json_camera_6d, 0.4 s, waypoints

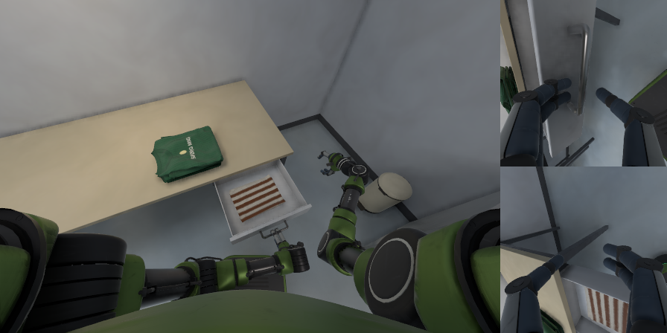R 395 -13 957, -18 8 98, 32 95 -1, 58, tips 0 -38 145, 12 37 147, -12 37 146. L 126 347 867, -29 -25 92, 24 92 32, 36, tips 0 27 145, 12 -26 146, -12 -26 146. Base. Head 0 57. Camera 1647, 0 -54 -84
{"right": {"position": [0.395, -0.013, 0.957], "rotation": [0.930, -0.312, 0.195, 0.321, 0.947, -0.014], "gripper": 0.058, "thumb": [0.000, -0.038, 0.145], "index": [0.012, 0.037, 0.147], "middle": [-0.012, 0.037, 0.146]}, "left": {"position": [0.126, 0.347, 0.867], "rotation": [0.929, -0.312, 0.201, 0.237, 0.916, 0.324], "gripper": 0.036, "thumb": [0.000, 0.027, 0.145], "index": [0.012, -0.026, 0.146], "middle": [-0.012, -0.026, 0.146]}, "base": [0.000, 0.000, 0.000], "head": [0.001, 1.002]}

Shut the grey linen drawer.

{"right": {"position": [0.395, -0.013, 0.957], "rotation": [0.930, -0.312, 0.195, 0.321, 0.947, -0.014], "gripper": 0.058, "thumb": [0.000, -0.038, 0.145], "index": [0.012, 0.037, 0.147], "middle": [-0.012, 0.037, 0.146]}, "left": {"position": [0.121, 0.341, 0.886], "rotation": [0.926, -0.317, 0.205, 0.241, 0.915, 0.324], "gripper": 0.036, "thumb": [0.000, 0.027, 0.145], "index": [0.012, -0.026, 0.147], "middle": [-0.012, -0.026, 0.147]}, "base": [0.000, 0.000, 0.000], "head": [-0.001, 1.003]}
